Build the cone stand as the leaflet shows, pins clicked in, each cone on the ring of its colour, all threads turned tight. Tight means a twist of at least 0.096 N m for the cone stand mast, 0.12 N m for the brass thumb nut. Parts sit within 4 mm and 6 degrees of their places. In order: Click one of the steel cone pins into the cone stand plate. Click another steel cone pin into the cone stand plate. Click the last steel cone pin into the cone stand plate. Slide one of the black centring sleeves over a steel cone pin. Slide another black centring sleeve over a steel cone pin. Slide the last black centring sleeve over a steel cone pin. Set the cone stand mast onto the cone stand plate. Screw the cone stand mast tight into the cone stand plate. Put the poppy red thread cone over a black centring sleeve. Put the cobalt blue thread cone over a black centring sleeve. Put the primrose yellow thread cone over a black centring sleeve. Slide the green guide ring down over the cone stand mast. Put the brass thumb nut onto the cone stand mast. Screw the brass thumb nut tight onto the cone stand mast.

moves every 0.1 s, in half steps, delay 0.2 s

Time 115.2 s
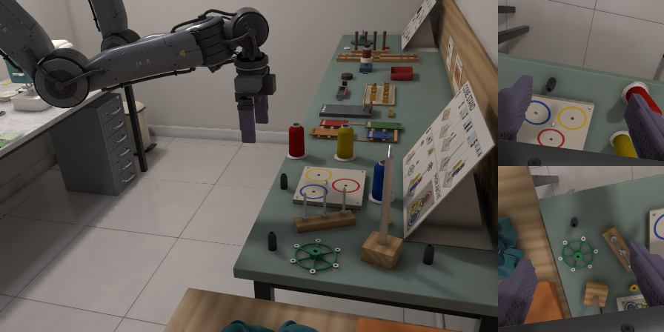C527 R499594478500600500527500596094e412553460 L497613559500600500527500596094e407566571

hold
R500494500 L500494500
R500480500e500482500 L500480500e500482500
R500466500e500464500 L500466500e500464500
R502462501e500456500 L502462501e500456500
R500470500e500466500 L500470500e500466500
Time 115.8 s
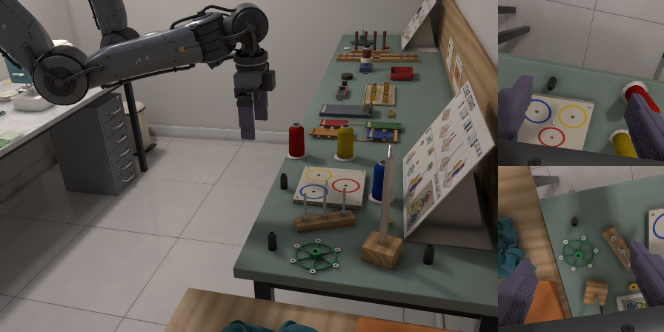C527 R499591478500600500527500596094e412552460 L497610559500600500527500596094e408565571

R500484500e500482500 L500484500e500482500
hold
hold
hold
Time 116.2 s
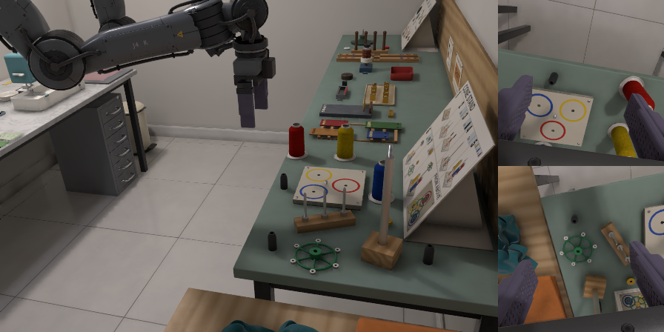C527 R499586478500600500527500596094e412545460 L497605559500600500527500596094e408557571

hold
R489500503
R473500507
R453500512
R437500516
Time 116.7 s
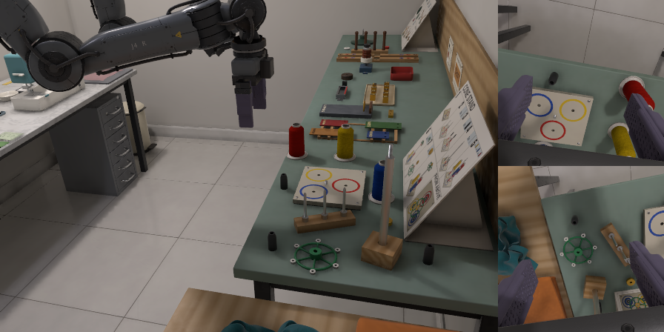C527 R498586478500600500527500596094e411545460 L497604559500600500527500596094e408558571

R439502516
R451500513
R469500508
R482500505
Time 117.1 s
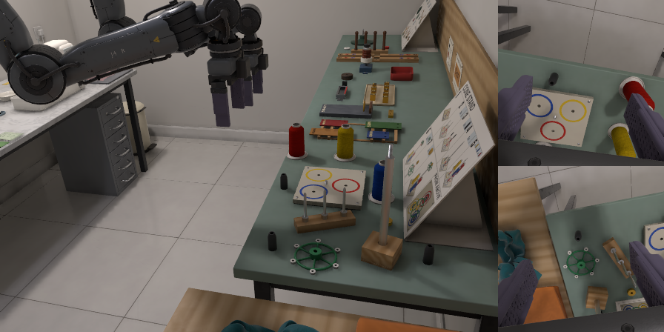C527 R485586482500600500527500596094e401550459 L497605559500600500527500596094e408558571

R493500504 L500500500
R498500501
R498500499
hold
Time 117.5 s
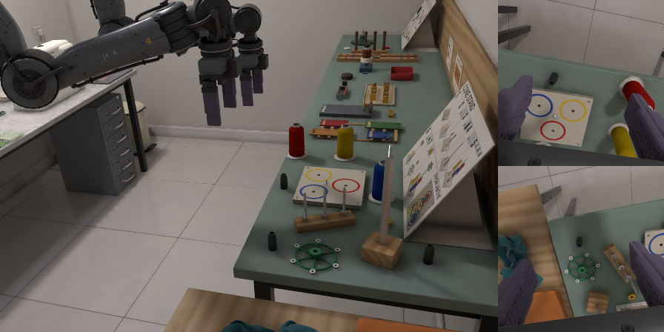C527 R482586483500600500527500596094e397552459 L497605559500600500527500596094e408558571

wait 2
B502501500
B507504500
B514507500
B522511500
B529515500
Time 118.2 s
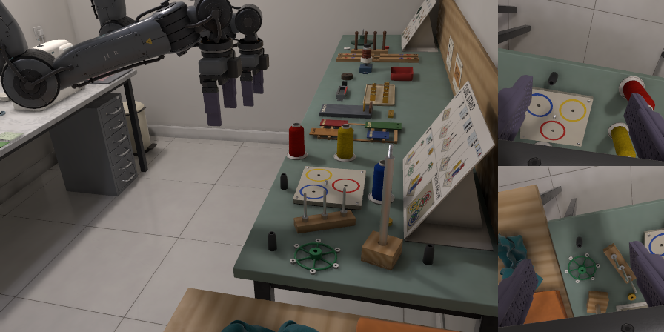C527 R483586483500600500527500596094e398552459 L498605560500600500527500596094e409558571

B535519500
B541522500
B547524500
B552527500
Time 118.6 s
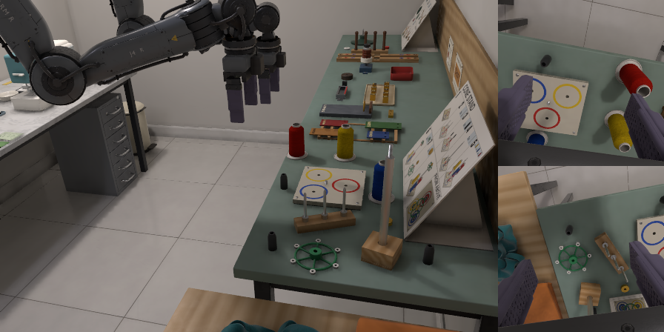C527 R496586486500600500527500596094e412552462 L511605563500600500527500596094e422558574

B555529500
B558530500
B560531500
B561532500
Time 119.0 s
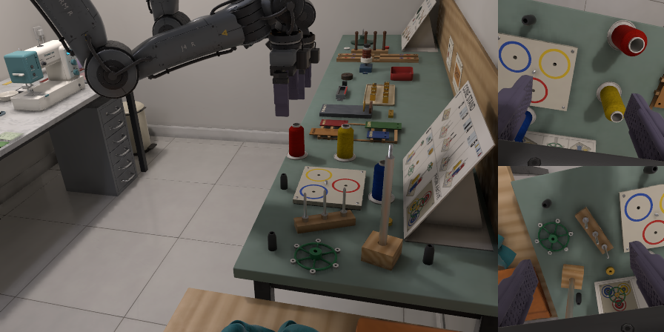C527 R521586491500600500527500596094e436552467 L536605568500600500527500596094e447558580

B561532500
B560531500
B559530500
B556529500
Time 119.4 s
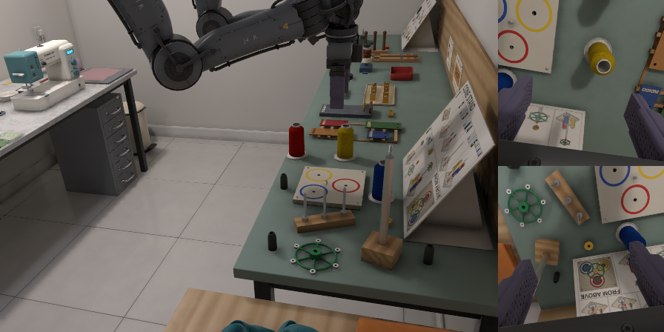C527 R551586498500600500527500596094e466552473 L566604574500600500527500596094e477558586

B553528500
B549526500
B543523500
B537519500
